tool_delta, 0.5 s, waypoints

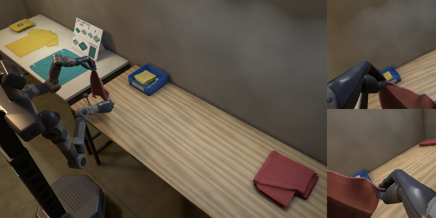R -449 1301 1440, 12 51 85, 99 -12 -6, 0, tips 16 37 125, 22 51 126, 5 50 125, -13 47 122, -28 49 109. L -537 1108 1562, 49 87 6, -65 41 -64, 0, tips 15 -42 125, 20 -54 127, 3 -53 127, -12 -47 122, -28 -49 109. Base. Camera 2305, -4 69 72, 100 6 0

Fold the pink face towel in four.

R516503468519478477500t504536483i497480491m500492496r500500500l500500500 L472530493500515499500t504467484i499521491m501512494r500500500l500500500
